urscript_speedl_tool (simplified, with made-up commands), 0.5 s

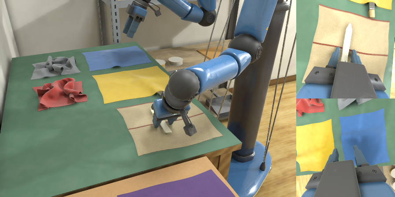R -94 363 1208, -44 88 -17, -36 0 93, 50. L 39 492 703, -19 83 52, 94 0 34, 38. Base. Camera 1312, -1 50 86, 100 2 0

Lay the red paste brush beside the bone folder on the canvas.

right: speedl(in_tool([0.000, 0.000, 0.000, 0.00, 0.00, 0.00]), a=5)
right: rq_move(119)
left: speedl(in_tool([0.037, 0.005, -0.029, 0.00, -0.03, 0.00]), a=5)
left: rq_move(152)
set_base([0.000, 0.000, 0.000])
